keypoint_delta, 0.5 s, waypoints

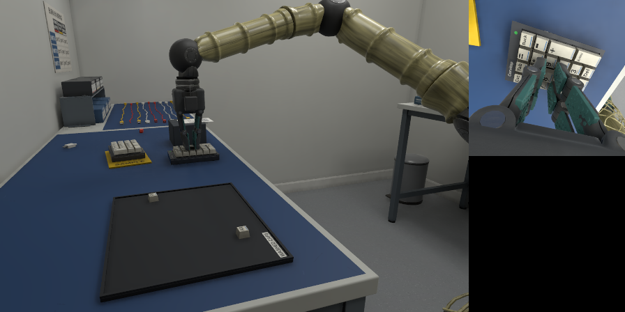R -125 215 871, 1 100 0, 96 0 29, 15. Camera 1129, 0 28 96, 100 1 0

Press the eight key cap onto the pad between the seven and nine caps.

R500505500514499504486499495
